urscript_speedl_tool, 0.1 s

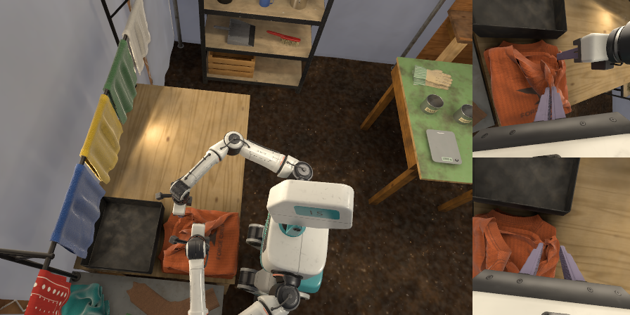R -170 1403 439, -7 100 1, 8 0 100, 43. L -84 1319 316, -4 90 44, 6 -43 90, 4. Base. Camera 2304, 5 89 45, 100 -6 0

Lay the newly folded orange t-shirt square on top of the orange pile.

speedl(in_tool([-0.044, -0.005, -0.003, 0.00, 0.00, 0.00]), a=5) # right
rq_move(184) # right
speedl(in_tool([0.000, 0.000, 0.000, 0.00, 0.00, 0.00]), a=5) # left
rq_move(254) # left
set_base([0.000, 0.000, 0.00])
